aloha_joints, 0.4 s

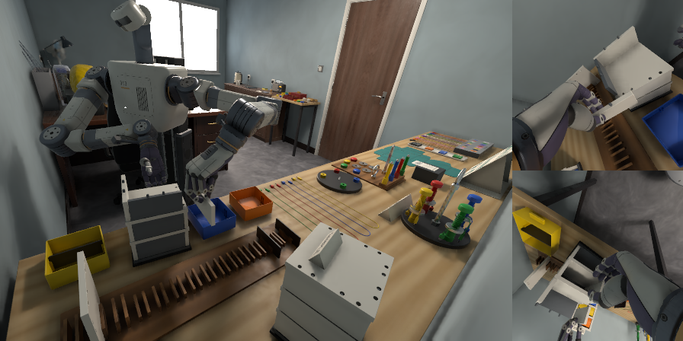R joints 55 -5 -93 111 8 -81 -113, 391 245 920, 72 69 1, 1 0 -100, 27, tips 15 26 124, 21 68 125, 4 68 126, -12 69 122, -28 70 109. L joints 55 84 -47 86 111 -70 -45, 505 498 987, 0 1 -100, -73 68 0, 6, tips 15 -36 125, 21 -57 126, 4 -57 125, -10 -40 66, -21 -39 59. Torso joints 661. Base. Camera 956 738 1314, -87 -21 -44, -27 96 8
[0.952, 1.463, -0.818, 1.503, 1.930, -1.222, -0.787, 0.06, 0.015, -0.036, 0.125, 0.021, -0.057, 0.126, 0.004, -0.057, 0.125, -0.010, -0.040, 0.066, -0.021, -0.039, 0.059, 0.960, -0.085, -1.618, 1.930, 0.134, -1.418, -1.969, 0.28, 0.015, 0.026, 0.124, 0.021, 0.068, 0.125, 0.004, 0.068, 0.126, -0.012, 0.069, 0.122, -0.028, 0.070, 0.109, 0.661, 0.000, 0.000, 0.000]

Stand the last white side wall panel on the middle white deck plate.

[0.960, 1.564, -0.780, 1.806, 1.951, -1.198, -0.595, 0.00, 0.015, -0.044, 0.123, 0.020, -0.052, 0.124, 0.004, -0.053, 0.123, -0.010, -0.040, 0.066, -0.021, -0.039, 0.059, 0.960, -0.085, -1.618, 1.930, 0.134, -1.419, -1.969, 0.29, 0.015, 0.025, 0.124, 0.021, 0.069, 0.126, 0.004, 0.068, 0.126, -0.012, 0.069, 0.122, -0.028, 0.070, 0.109, 0.661, 0.000, 0.000, 0.000]
